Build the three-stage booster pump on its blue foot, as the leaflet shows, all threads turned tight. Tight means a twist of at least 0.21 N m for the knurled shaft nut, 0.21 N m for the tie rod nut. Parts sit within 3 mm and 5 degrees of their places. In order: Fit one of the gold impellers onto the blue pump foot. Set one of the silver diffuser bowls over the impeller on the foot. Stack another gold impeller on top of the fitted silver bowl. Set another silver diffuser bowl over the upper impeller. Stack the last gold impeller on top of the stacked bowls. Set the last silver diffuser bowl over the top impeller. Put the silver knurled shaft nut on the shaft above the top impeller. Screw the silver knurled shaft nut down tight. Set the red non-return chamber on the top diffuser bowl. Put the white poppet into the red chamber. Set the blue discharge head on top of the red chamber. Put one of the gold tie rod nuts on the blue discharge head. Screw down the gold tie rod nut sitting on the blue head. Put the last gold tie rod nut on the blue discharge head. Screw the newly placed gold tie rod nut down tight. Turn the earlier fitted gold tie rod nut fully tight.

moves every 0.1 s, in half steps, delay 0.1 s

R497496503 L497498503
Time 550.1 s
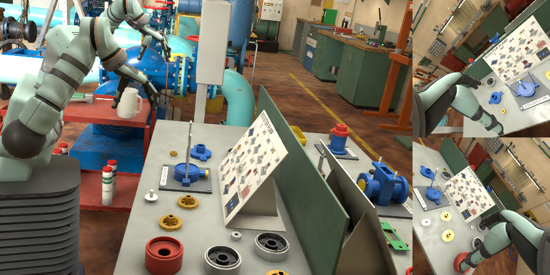C521 R463580496500600500595500531081t513490603i518589604m503590605e408593457 L461568600500600500405500469080t513510603i518411604m503410605e402553652

Rm500499500
Ri498500500m500484499
Ri496500500m500463488 L496496501
R496496501i496500500m501452468
Ri497500500m502462462
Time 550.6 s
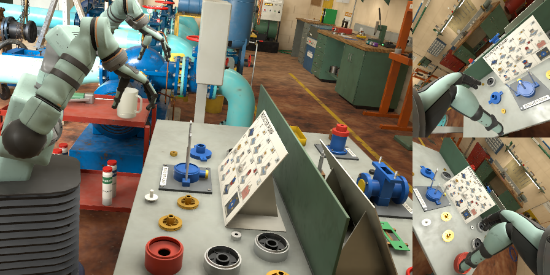C521 R463580496500600500595500531074t513490603i515589604m503565600e408593457 L461568600500600500405500469080t513510603i518411604m503410605e402553652

Rm502482471
hold
Rm500498494
Rm500500496
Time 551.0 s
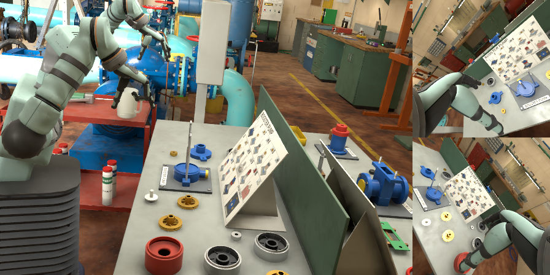C521 R463580496500600500595500531061t513490603i513589604m505537566e408593457 L461568600500600500405500469080t513510603i518411604m503410605e402553651

Rm500500497 L491500515
L484506537500502500500
L474512563500504500500
L464518586500506500500
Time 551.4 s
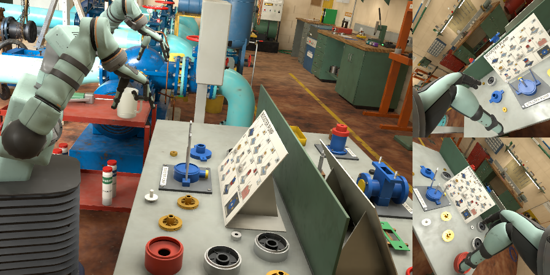C521 R463580496500600500595500531061t513489603i513589604m505537563e408593457 L459569605500600500405500470080t513510603i518411604m503410605e401553656

L459520595500506500500
L457522600500506500500
L459522598498506501500e461540591
L459520598500508503500e459546585
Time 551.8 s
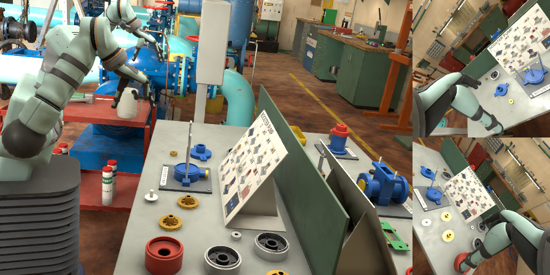C521 R463580497500600500595500531061t513489603i513589604m505537563e408593457 L452574623501600500403501474080t513510603i518411604m503410605e393558677

L459520598501508502500
L459522601501506502500
L459522601501506502500
L459522598501506502500
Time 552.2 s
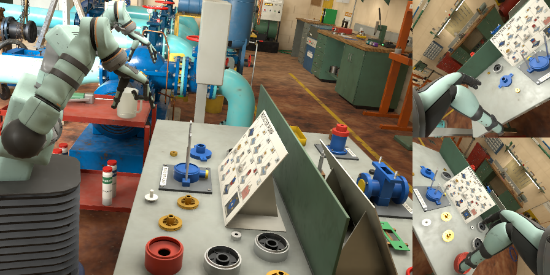C521 R463580496500600500595500531061t513489603i513589604m505537563e408593457 L444579645501600499402500479080t513510603i518411604m503410605e381569696

L459520595501506502500
L461520591501506502500
L467516576501504502500
L476510556500502500500
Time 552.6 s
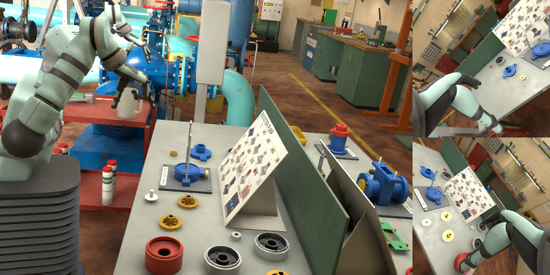C521 R463580496500600500595500531061t513489603i513589604m505537563e408593457 L435585669500600500401500485080t513510603i518411604m503410605e365579707

L487504531500502500500
L493500511
hold
hold
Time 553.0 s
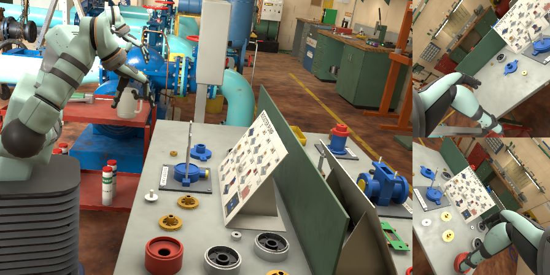C521 R463580496500600500595500531061t513489603i513589604m505537563e408593457 L432587675500600500401500486080t513510603i518411604m503410605e358583709

hold
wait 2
L497494500
hold
hold
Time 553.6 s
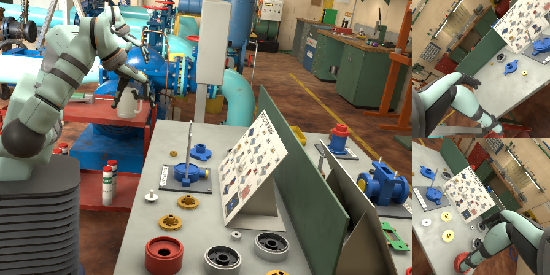C521 R463580496500600500595500531061t513489603i513589604m505537563e408593457 L432586675500600500401500486080t513510603i518411604m503410605e359583709

L496498501
hold
R498498501
R503500503503500500500
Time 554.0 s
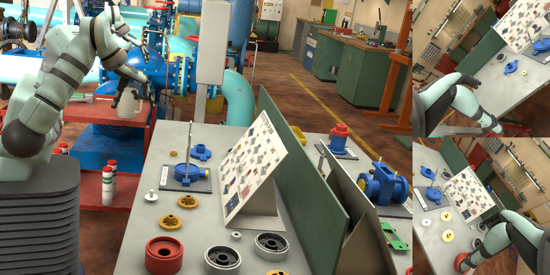C521 R463580496500600500595500531061t513489603i513589604m505537563e408593457 L432586675500600500401500486080t513510603i518411604m503410605e358583709

R504500505506500501500
R506502508507500499500e511508501
R509504511507498499500e514512501
R511506514508498501500e515510503
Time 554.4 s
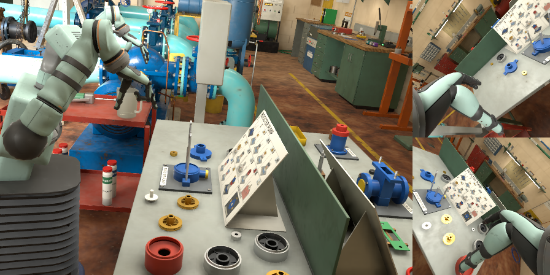C521 R464581498500600504595499531061t513489603i513589604m505537563e408594457 L432586675500600500401500486080t513510603i518411604m503410605e358583709

R514506517511498501500e513508503
R518506519513498500500e511510501
R521506522512498498500e518512503
R522506526514498499500e522512505
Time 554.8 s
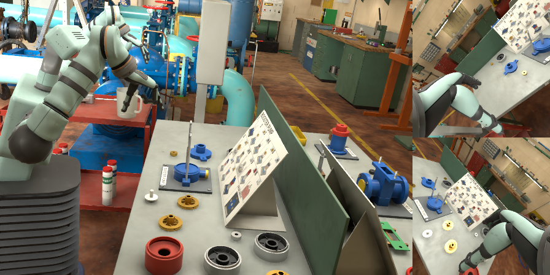C521 R469584502499599513594497533061t513489603i513589604m505537563e411597457 L432586675500600500401500486080t513510603i518411604m503410605e358583709

R524504529516498497500e519512505
R527502530516498497500e521508506
R529502533516498497500e521508506
R531502534515498496500e522506508
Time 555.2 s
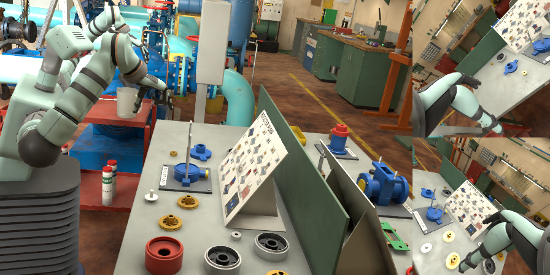C521 R475585509500597524594492533061t513489603i513589604m505537563e416599458 L432586675500600500401500486080t513510603i518411604m503410605e359583709

R531504531513500497500e525508508
R531504529513504500500e526508510
R530508524511506504500e523506509
R533514522511510507500e527508511
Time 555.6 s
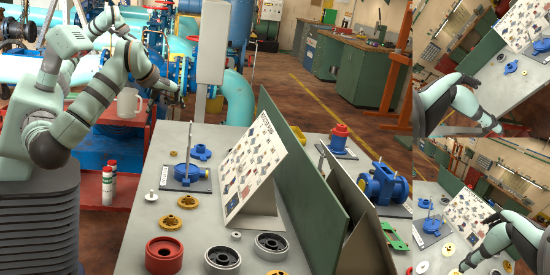C521 R483586516501594533594488531061t513489603i513589604m505537563e421601460 L432587675500600500401500486080t513510603i518411604m503410605e358583709

R532516523509512508500e527508511
R530518524508512509500e529506513
R528516528506512511500e531502516
R527514532503512510500e534500519
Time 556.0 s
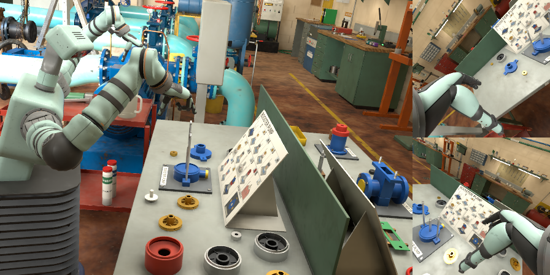C521 R491591522497592540597493523061t513489603i513589604m505537563e427602463 L432586675500600500401500486080t513510603i518411604m503410605e358583709

R525512534502512509500e532496520
R522508536501510507500e526488520
R520504538499510506500e528488521
R518500534498510504500e526484522
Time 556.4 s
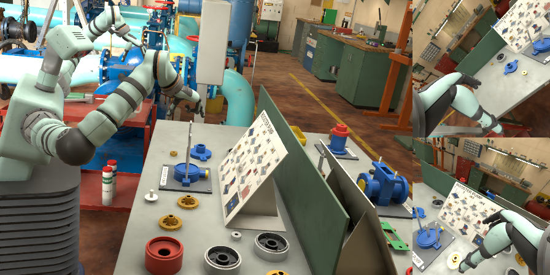C521 R497593530494591541599500514061t513489603i513589604m505537563e433600467 L432586675500600500401500486080t513510603i518411604m503410605e358583709

R515500534498512504500e525480524
R513498531497514503500e522478523
R510496528494512502500e515472521
R508494522494514502500e512470521
